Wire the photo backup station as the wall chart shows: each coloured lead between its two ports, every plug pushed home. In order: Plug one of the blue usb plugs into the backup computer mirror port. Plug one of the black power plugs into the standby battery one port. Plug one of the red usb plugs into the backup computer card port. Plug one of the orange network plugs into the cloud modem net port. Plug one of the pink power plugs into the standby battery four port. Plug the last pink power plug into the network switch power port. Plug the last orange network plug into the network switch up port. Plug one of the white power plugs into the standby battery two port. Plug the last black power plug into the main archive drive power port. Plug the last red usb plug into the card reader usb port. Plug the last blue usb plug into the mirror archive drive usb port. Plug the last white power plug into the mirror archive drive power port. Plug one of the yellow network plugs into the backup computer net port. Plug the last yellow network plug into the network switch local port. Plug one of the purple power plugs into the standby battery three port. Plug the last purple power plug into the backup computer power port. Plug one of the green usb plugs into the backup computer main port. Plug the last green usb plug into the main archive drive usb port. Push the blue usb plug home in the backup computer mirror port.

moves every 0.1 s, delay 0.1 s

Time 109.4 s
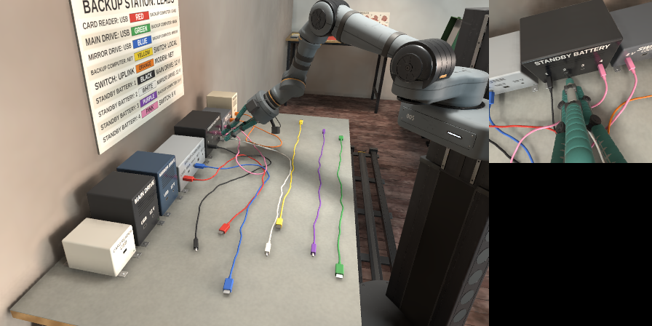C526 R486624543428567517487463592013e558524507

R494505499
R494502501
R494501501
R494500501
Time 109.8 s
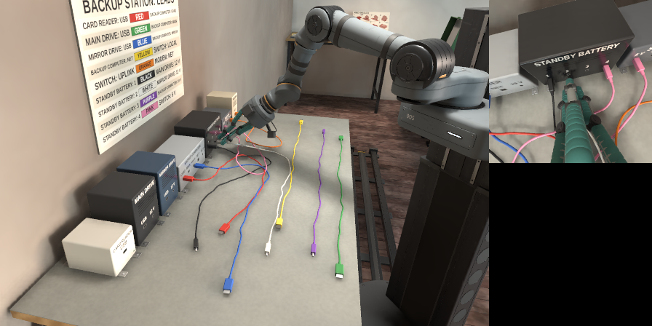C526 R483627543428567517487463592013e556527507

R494500502
R492500502
R490500502
R488500503
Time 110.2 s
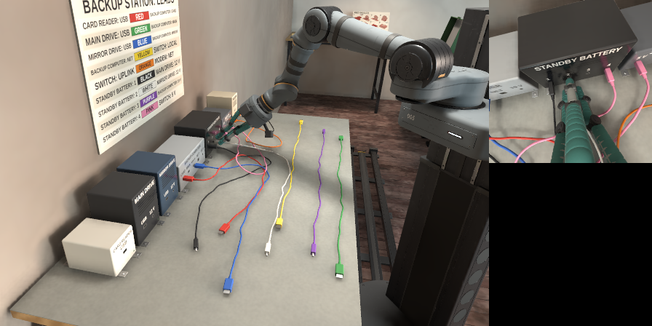C526 R481627543428568517487463592013e554527507

R487500503
R488500503
hold
hold
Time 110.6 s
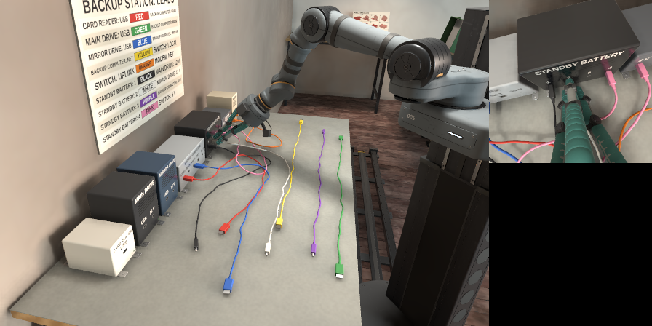C526 R480627543429569517487464592013e553527508

R497500501
R501499500
R502499500
hold
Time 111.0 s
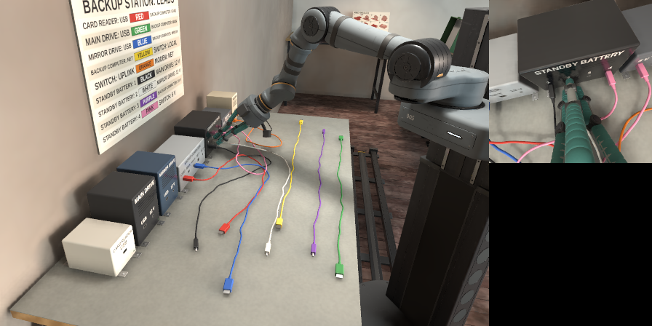C526 R480627543428568517487463592013e554527507

hold
R502499500500500500511
hold
hold
